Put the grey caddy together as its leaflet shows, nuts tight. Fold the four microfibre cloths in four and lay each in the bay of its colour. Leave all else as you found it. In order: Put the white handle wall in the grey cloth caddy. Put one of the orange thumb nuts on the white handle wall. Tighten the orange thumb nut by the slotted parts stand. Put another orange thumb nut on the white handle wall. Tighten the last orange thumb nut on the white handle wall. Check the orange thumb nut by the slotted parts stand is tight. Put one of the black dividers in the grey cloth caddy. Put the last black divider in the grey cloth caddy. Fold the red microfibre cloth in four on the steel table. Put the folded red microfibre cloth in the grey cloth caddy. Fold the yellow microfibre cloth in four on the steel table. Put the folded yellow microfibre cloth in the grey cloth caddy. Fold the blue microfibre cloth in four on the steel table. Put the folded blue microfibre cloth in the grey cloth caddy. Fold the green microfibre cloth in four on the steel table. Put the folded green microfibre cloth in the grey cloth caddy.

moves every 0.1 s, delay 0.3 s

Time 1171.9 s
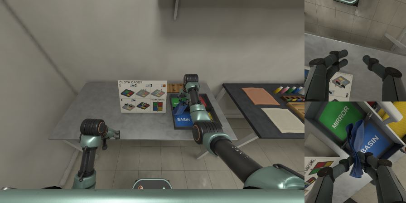C549 R557651380503600507570503429002t500490645i512510647m488509646e557601297 L437656310500598521402504482032t500525645i512476646m488476647e434633226 E500549

hold
hold
hold
hold
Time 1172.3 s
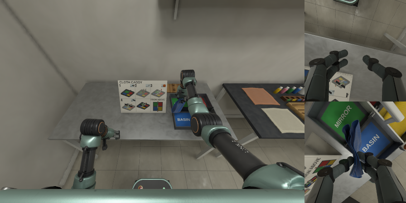C549 R555649382504600504570500429002t500490645i512510647m488509646e555597300 L437656310500598521402504482032t500525645i512476646m488476647e434633226 E500549

hold
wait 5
R501502498503500503500
R502504497506500506500
R504508495508500509500
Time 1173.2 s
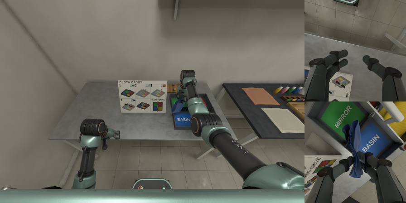C549 R555649382504600504570500429002t500490645i512510647m488509646e556597300 L437656310500598521402504482032t500525645i512476646m488476647e434633226 E500549

R505508495510499510500
R506510495510499511500
R504510495511500511500
R504511495511500511500
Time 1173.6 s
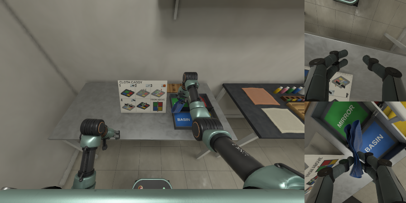C549 R556651381495599513570513429002t500490645i512510647m488509646e560605293 L437656310500598521402504482032t500525645i512476646m488476647e434633226 E500549

R505513493511500511500
R506513493511500511500
R507513492511500511500
R511513489510500509500
